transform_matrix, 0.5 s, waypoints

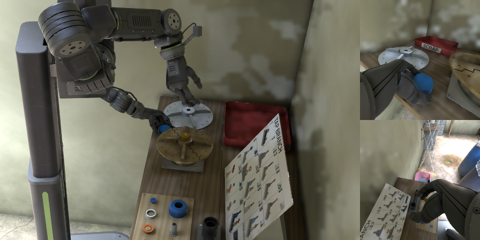R 338 -315 502, 62 12 -77, -32 -86 -39, 40, tips 12 13 104, 20 66 105, 5 66 105, -8 34 55, -18 32 50. L 323 162 14, 47 -58 -67, -77 -63 0, 33, tips 13 -8 104, 13 -70 105, 5 -38 53, -9 -36 47, -19 -35 42. Base. Camera 93 -1470 1279, 14 79 -59, 99 -13 6
right matrix: 0.713 -0.321 0.624 0.338 -0.493 -0.861 0.120 -0.315 0.499 -0.393 -0.772 0.502; gripper: 0.040; thumb: 0.012 0.013 0.104; index: 0.020 0.066 0.105; middle: 0.005 0.066 0.105; ring: -0.008 0.034 0.055; little: -0.018 0.032 0.050
left matrix: 0.425 -0.775 0.468 0.323 -0.518 -0.632 -0.576 0.162 0.742 0.002 -0.671 0.014; gripper: 0.033; thumb: 0.013 -0.008 0.104; index: 0.013 -0.070 0.105; middle: 0.005 -0.038 0.053; ring: -0.009 -0.036 0.047; little: -0.019 -0.035 0.042
base: 0.000 0.000 0.000

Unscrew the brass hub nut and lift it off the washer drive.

right matrix: 0.712 -0.321 0.624 0.338 -0.493 -0.862 0.120 -0.315 0.499 -0.393 -0.772 0.502; thumb: 0.013 0.013 0.104
left matrix: 0.425 -0.775 0.468 0.322 -0.518 -0.632 -0.576 0.164 0.742 0.003 -0.670 0.025; gripper: 0.042; thumb: 0.013 -0.002 0.105; index: 0.013 -0.077 0.105; middle: 0.005 -0.037 0.062; ring: -0.008 -0.032 0.054; little: -0.018 -0.033 0.048
